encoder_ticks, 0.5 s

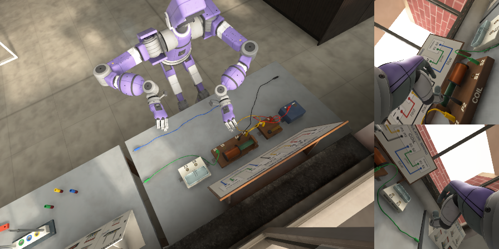R joints 147 84 -114 130 24 -61 52, 547 -364 242, 50 -41 -77, 87 17 47, 13, tips 17 27 107, 17 67 108, 6 43 74, -10 40 66. L joints 111 21 -98 91 -2 -58 69, 693 -17 130, 70 14 -70, -66 50 -56, 14, tips 18 -27 106, 17 -67 108, 6 -44 74, -10 -40 66. Torso joints 355. Base. Camera 1053 -364 1158, -45 12 -88, 46 88 -12
3724,3005,746,3529,2324,1355,2644,13,17,27,107,17,67,108,6,43,74,-10,40,66,3315,2289,929,3080,2030,1385,2831,14,18,-27,106,17,-67,108,6,-44,74,-10,-40,66,355,0,0,2048

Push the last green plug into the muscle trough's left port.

3724,3005,746,3529,2324,1355,2644,13,17,27,107,17,66,108,6,43,74,-10,40,66,3325,2324,1015,3092,2209,1431,2889,14,18,-27,106,17,-67,108,6,-44,74,-10,-41,65,355,0,0,2048
